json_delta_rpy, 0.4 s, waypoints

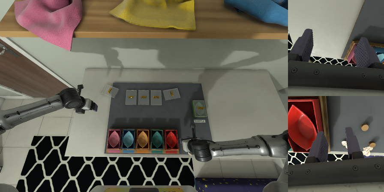R 212 -252 84, 23 7 -97, 15 -99 -4, 36. L 393 335 167, 0 0 -100, -1 -100 0, 81. Base. Head 0 69. Camera 216 0 823, 36 0 -93, 0 -100 0

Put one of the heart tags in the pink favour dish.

{"right": {"position": {"x": -2.5, "y": -112.2, "z": -25.2}, "rotation": {"roll": 0.0, "pitch": -5.1, "yaw": 2.9}}, "left": {"position": {"x": -0.2, "y": 0.1, "z": -0.1}, "rotation": {"roll": -0.1, "pitch": -0.1, "yaw": 0.0}}, "base": {"forward": -0.1, "left": -0.2, "turn_left": 0.0}, "head": {"pan": 0.1, "tilt": 0.0}}
